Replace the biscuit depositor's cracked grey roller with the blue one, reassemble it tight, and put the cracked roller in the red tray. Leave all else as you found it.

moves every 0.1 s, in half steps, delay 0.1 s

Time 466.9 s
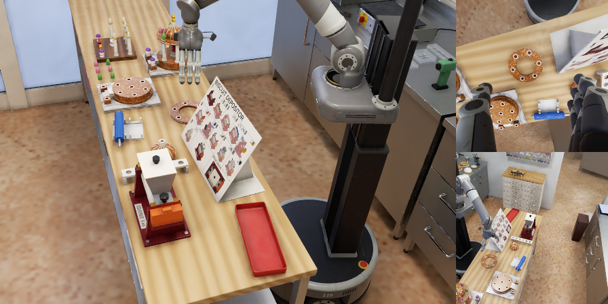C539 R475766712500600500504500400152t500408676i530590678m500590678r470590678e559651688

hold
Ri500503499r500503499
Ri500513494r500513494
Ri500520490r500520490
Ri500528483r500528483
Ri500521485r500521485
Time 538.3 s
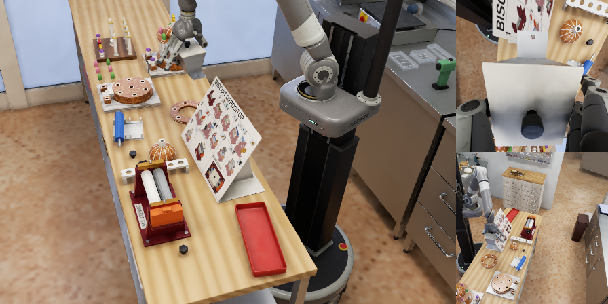C539 R472753707498600499413498451065t500452675i530599675m500539678r470602674e543639654

R509570572501498503500
R510570573502498501500
R511570571502496501500
R509570570501496503500
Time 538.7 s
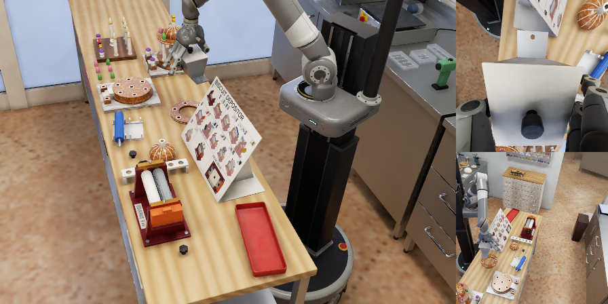C539 R474769724499600498414498450065t500452675i530599675m500539678r470602674e533647664

R509570570
R510570573501498503500
R509570572
R509570572501498503500t500515499i500500499m500469491
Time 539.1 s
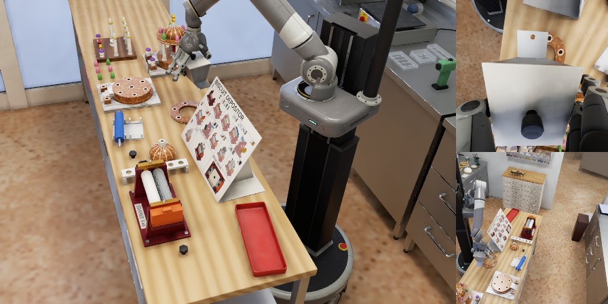C539 R476785740498600498415497447065t500452675i530599675m500539678r470602674e525658677

R509570570501496503500e475562559
R509570570i500499500e479564559
R507570569502498501500i500496502
R509566566502498501500
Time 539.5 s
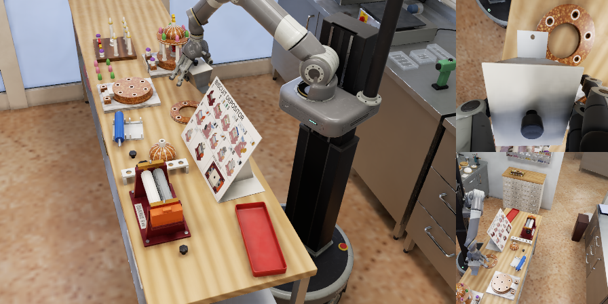C539 R478802756498600497416497446065t500451675i530599675m500539678r470602674e520672691

R506562545501498503500
R501554524
R499538508
R498522499
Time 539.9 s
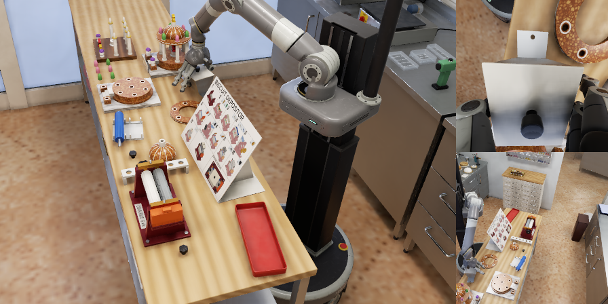C539 R480817767498600497417497445065t500451675i530595677m500539678r470602674e518685701

R499512497
R501508498
R500502500
hold
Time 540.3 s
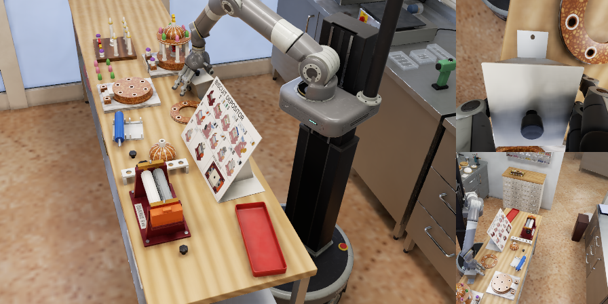C539 R480821767497600498417496445064t500452675i530595677m500539678r470602674e518687702

hold
Rt500508500m500484497r500503498
Rt500501500m500499500r500501500
Rt500499500m500501500
Rt500497500m500502500
Rt500496500m500503500
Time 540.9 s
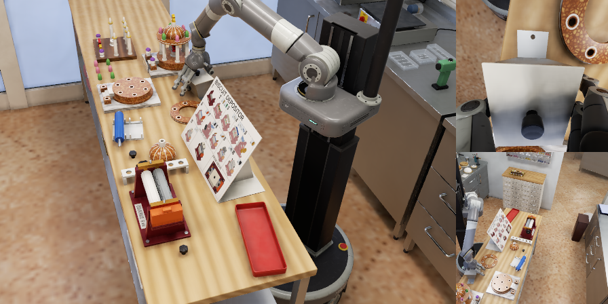C539 R480821767497600498417496445069t500450675i530595677m500542679r470602674e518687702

R498498499t500492500i500509496m500511500r500507496
R498496499t500482500i500517491m500519499r500513491
R500492500t500477500i500517490m500524499r500511492
R502482501t500480500i500513491m500522499r500510492
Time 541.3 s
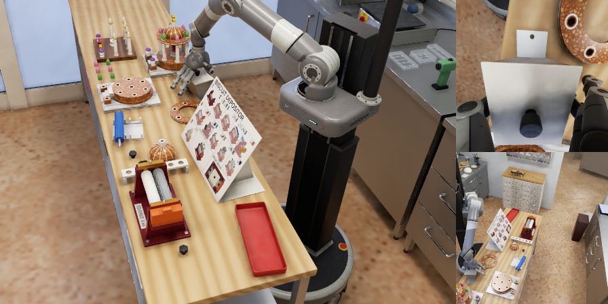C539 R480820767497600498417496445086t500442676i530603673m500552679r470608670e518687702

R503468499t500490500i500511492m500514500r500512491
R501456498t500497500i500511491r500510492
R500448500i500508493r500507494
R500446500498500499500i500504496
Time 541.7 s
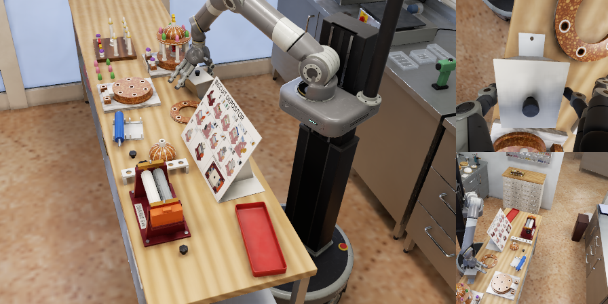C539 R480812767497600498417496445124t500425676i530621661m500573678r470622659e519683701

R501446498i500503497
R499444485i500503497e504466474
R498444467
R495448440501502498500i500503497
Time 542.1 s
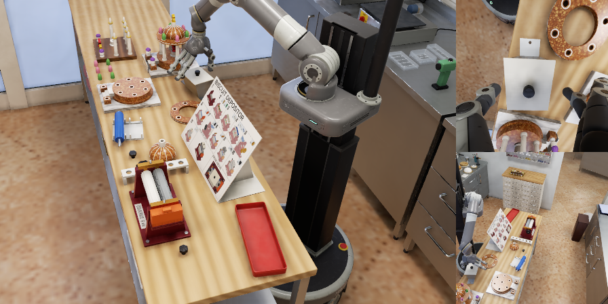C539 R480801766497600498417496445125t500425676i530619662m500573678r470624657e521675697

R496456417i500506494
R494458405501502498500
R493458401499504497500
R493456403499504497500
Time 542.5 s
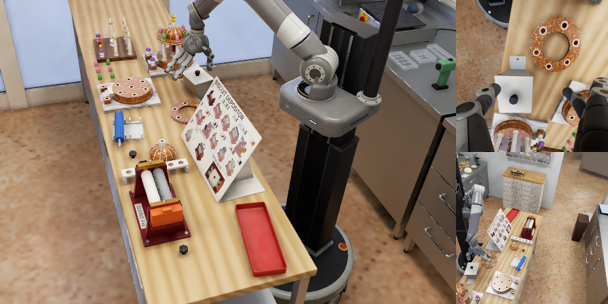C539 R479791749497600499416497446125t500425676i530618663m500573678r470624657e523662683

R494458405
R494458403498502499500
R494458403498504499500
R493458403499504497500
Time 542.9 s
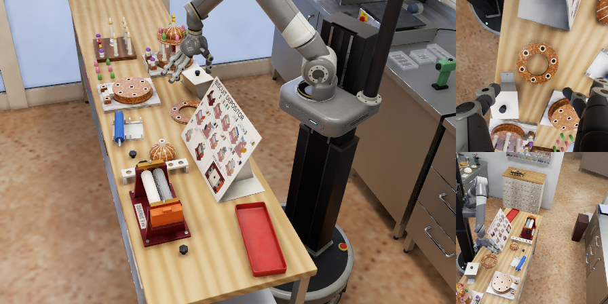C539 R477780725497600498415496448125t500425676i530619662m500573678r470624657e529651669

R493458403499504497500
R493458403
R494458405499502497500
R494464403501504498500
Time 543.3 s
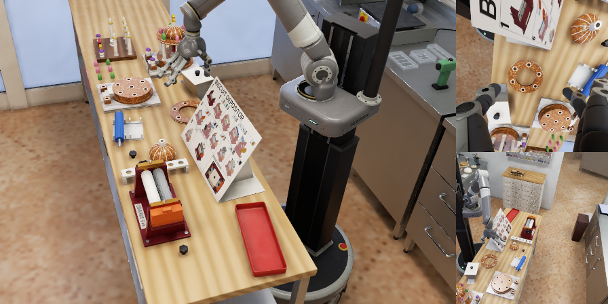C539 R476771703497600499413497450125t500425676i530619662m500573678r470624657e537643656

R493474401
R492482398499502497500e526488454
R492490398499504497500
R491496396
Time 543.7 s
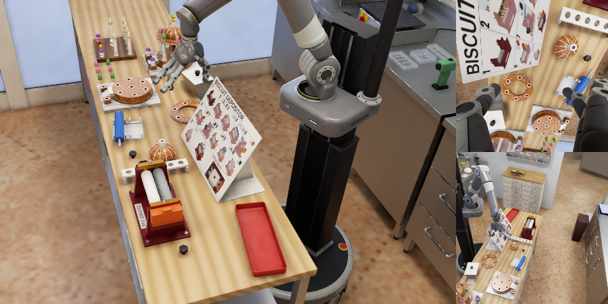C539 R474765681498600499412498453125t500425676i530619662m500573678r470624657e546638645

R493498396498502499500
R494500395498504499500
R494500395
R494500395500502500500
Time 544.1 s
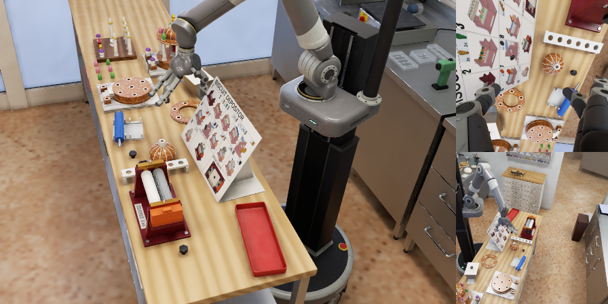C539 R473765657499600499411498455125t500425676i530619662m500573678r470624657e550637637

R494500395500502500500
R493500396500504500500
R491500396
R494502395498502499500
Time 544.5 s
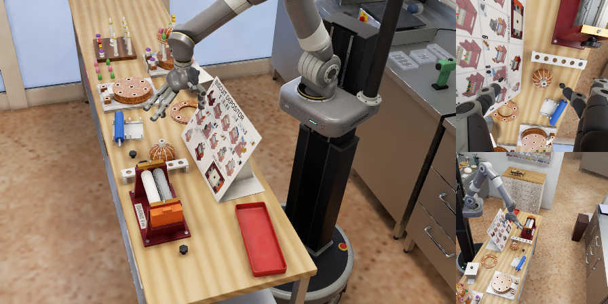C539 R471765634499600500409499458125t500425676i530619662m500573678r470624657e552637629

R493502396498502499500
R493506396500502500500
R493508396500504500500
R493514396e494524448
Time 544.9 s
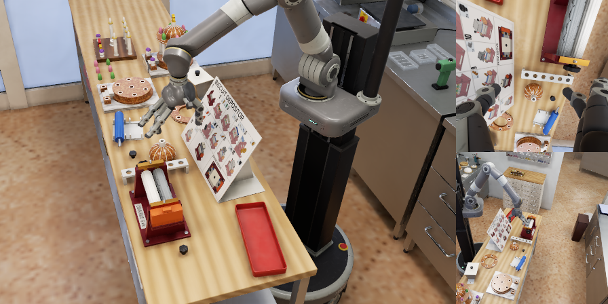C539 R470766610499600500408499460125t500425676i530619662m500573678r470624657e552640620

R493518396498502499500
R495520397498504499500
R494518405
R496510443
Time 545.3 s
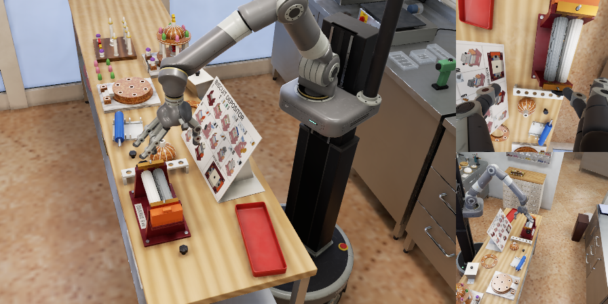C539 R469769590500600500407500462125t500425676i530619662m500573678r470624657e550647609

R498502482499500502500
hold
R500500504
R500502494
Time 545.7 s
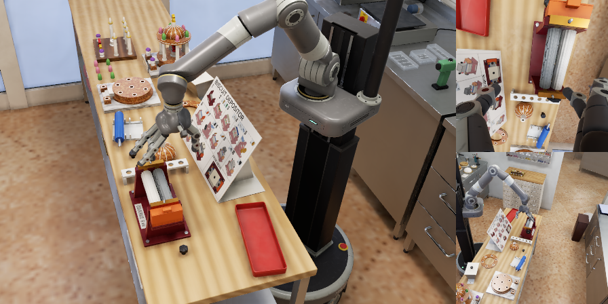C539 R468770583499600500407499462125t500425676i530619662m500573678r470624657e549649605

R498508454500502500500
R494516416
R493522396500502500500
R494522395500504500500
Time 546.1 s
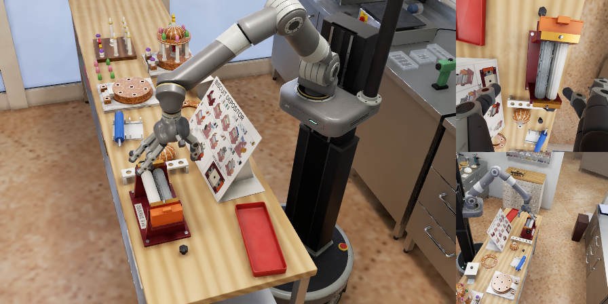C539 R467773570500600500407500464125t500425676i530619662m500573678r470624657e548653600

R492520398500504500500
R494518399
R494520399498502499500
R493522407497504501500
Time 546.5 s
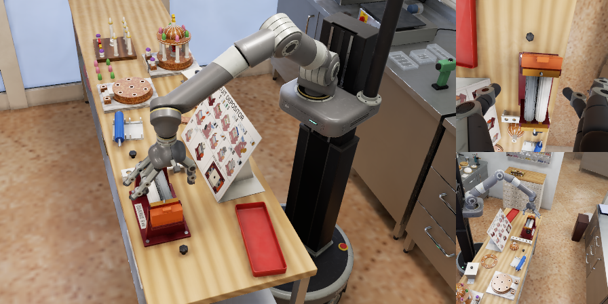C539 R466777547501600501406501466125t500425676i530619662m500573678r470624657e545665589

R494530438
R497538469
R499540491
R498536499
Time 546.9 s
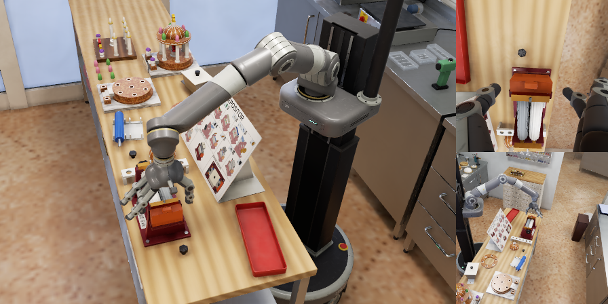C539 R465785535500600500405501467125t500425676i530619662m500573678r470624657e542676582

R500528500
R500522500500500500500
R500514500e501512492
R499510502
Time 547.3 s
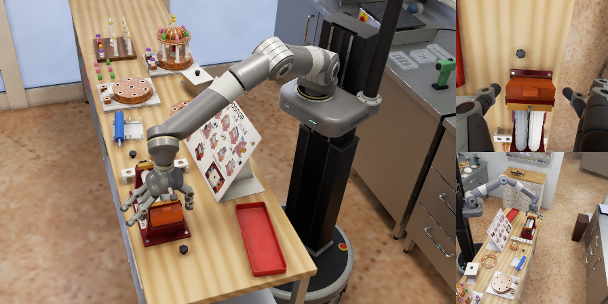C539 R465791535501600500405501467125t500425676i530619662m500573678r470624657e541679581

hold
hold
R500500500
hold
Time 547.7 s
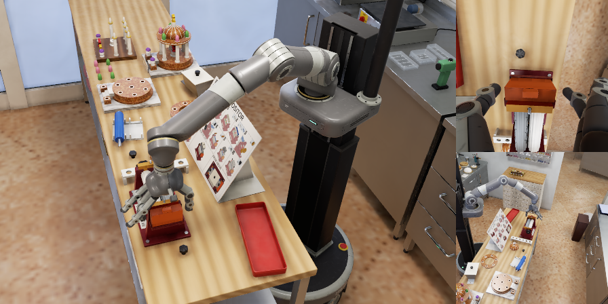C539 R465792535500600500405500467125t500425676i530619662m500573678r470624657e541680581

Rt500504500m500496500
Rt500512500m500488500
hold
Rt500509500m500488500
Rt500505500m500488500
Rt500504500m500488500
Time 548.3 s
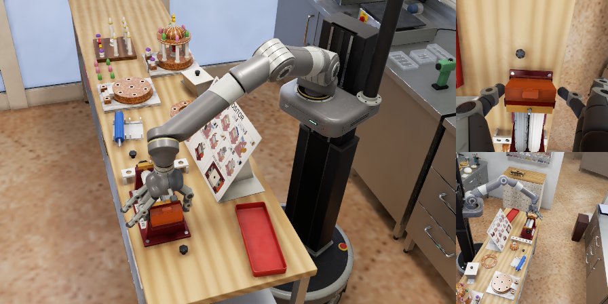C539 R465792535500600500405500467103t500435676i530619662m500561678r470624657e541680580

Rt500493500m500495500
Rt500502501i500504496m500491500r500498502
Rt500511501i500501499m500482499r500494505
Rt500518500i500497502m500473496r500493506
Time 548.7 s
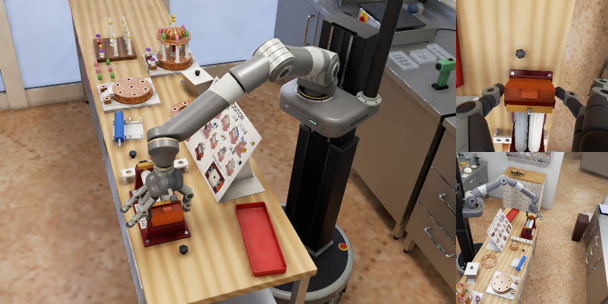C539 R465792535500600500406500467098t500433676i530619662m500554678r470624657e541680581

R502498501i500495504r500492506
R500482500t500521499i500495504m500469495r500492506
R500464500i500497502r500492506
R502452501i500498501r500492505
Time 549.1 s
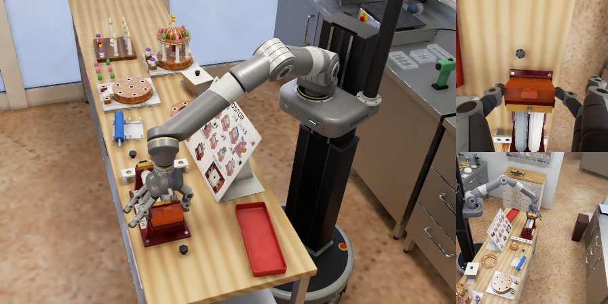C539 R465792535500600500405500467094t500436676i530612668m500553678r470616664e542679581

R499446502i500498501r500492505
R499446502i500497502r500492505
R502448501i500495503r500492505
R513470499500492500500r500492504
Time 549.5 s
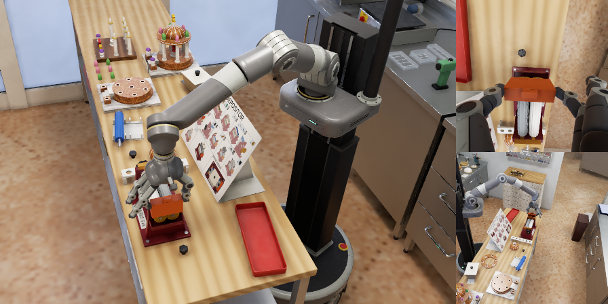C539 R465779535500600500405500467094t500436676i530608670m500553678r470605671e544674583

R525494497500482500500
R539524500501474498500i500497501r500495502
R546544498501468498500
R552554499500464500500i500497501r500497501
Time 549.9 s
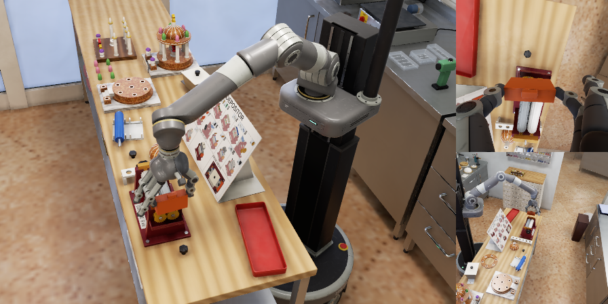C539 R469776535500600500409500459094t500436676i530604673m500553678r470598675e546670584

R551554501500464500500i500495502
R551552501500466500500
R550554498500466500500i500495502
R550554498500466500500
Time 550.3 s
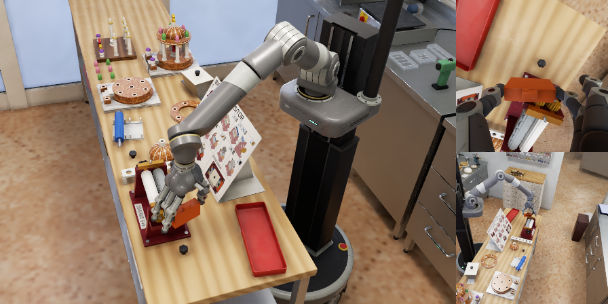C539 R482790535501600500426500433093t500437676i530598675m500553678r470594676e549668584

R551554501500466500500
R549550500500466500500
R546550498500468500500
R532550500500478500500
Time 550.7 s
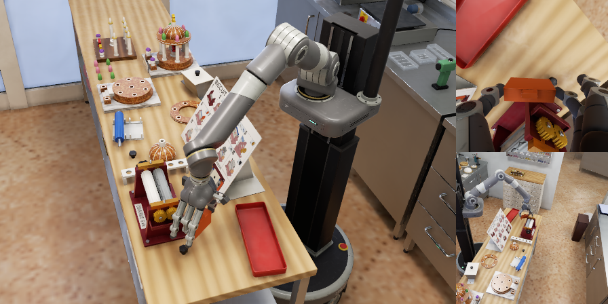C539 R493802534500600500446501416094t500436676i530595676m500553678r470594676e550669582

R516548502500490500500e499522485
R504538501
R502526501
R500516500
